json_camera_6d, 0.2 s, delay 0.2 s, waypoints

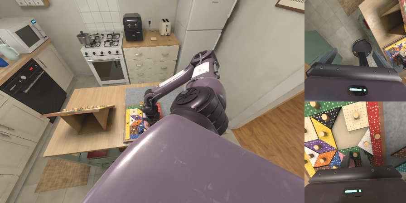R -8 140 745, 0 46 89, 100 1 -1, 30. L -504 173 201, 0 61 79, 54 -66 51, 110. Base. Head -57 52. Camera 718, 0 -61 -79
{"right": {"position": [-0.008, 0.140, 0.745], "rotation": [0.015, -0.887, 0.461, 1.000, 0.014, -0.007], "gripper": 0.030}, "left": {"position": [-0.504, 0.173, 0.201], "rotation": [-0.839, -0.432, 0.332, 0.545, -0.664, 0.512], "gripper": 0.110}, "base": [0.000, 0.000, 0.000], "head": [-0.995, 0.913]}

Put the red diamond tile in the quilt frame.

{"right": {"position": [-0.006, 0.130, 0.734], "rotation": [0.003, -0.884, 0.468, 1.000, 0.004, 0.000], "gripper": 0.032}, "left": {"position": [-0.504, 0.173, 0.202], "rotation": [-0.839, -0.433, 0.331, 0.545, -0.664, 0.512], "gripper": 0.110}, "base": [0.000, 0.000, 0.000], "head": [-0.995, 0.913]}
